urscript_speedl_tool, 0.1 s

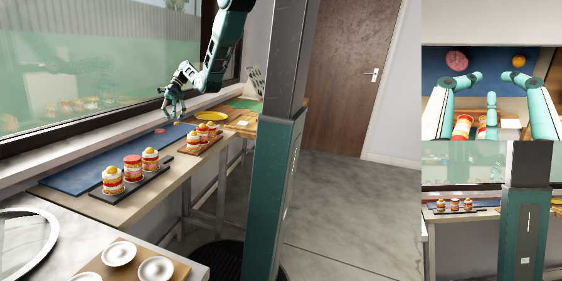R -171 349 1277, 0 100 0, 81 0 58, 41, tips 0 -29 152, 25 14 152, -25 14 152. Base. Camera 426, 2 35 94, 100 -4 0

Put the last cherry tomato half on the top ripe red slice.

speedl(in_tool([0.147, 0.116, 0.048, 0.00, 0.00, 0.00]), a=5)
rq_move(184)
set_thumb([0.000, 0.000, 0.000])
set_index([0.000, 0.000, 0.000])
set_middle([0.000, 0.000, 0.000])
set_base([0.000, 0.000, 0.00])
